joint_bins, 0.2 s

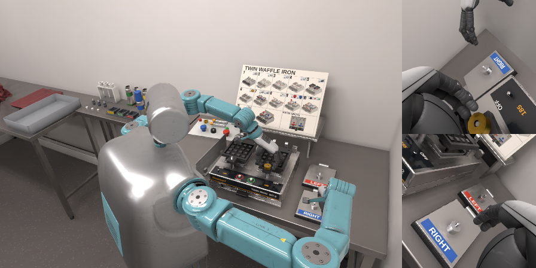R joints 111 78 -106 108 99 -49 -14, 489 -342 113, 0 0 -100, 77 64 0, 96, tips 15 -24 117, 21 117 118, 4 117 118. L joints 104 15 -91 95 78 -57 29, 491 -73 153, 0 1 -100, -55 83 1, 38, tips 15 -20 124, 23 -73 126, 7 -73 126. Torso joints 283. Base. Camera -189 -718 909, 43 73 -54, 83 -55 -9

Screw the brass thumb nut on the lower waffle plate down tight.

128 128 128 128 128 128 128 255 128 128 128 128 128 128 128 128 128 127 128 127 130 126 128 131 69 128 122 128 128 135 128 128 136 128 128 128 128 128
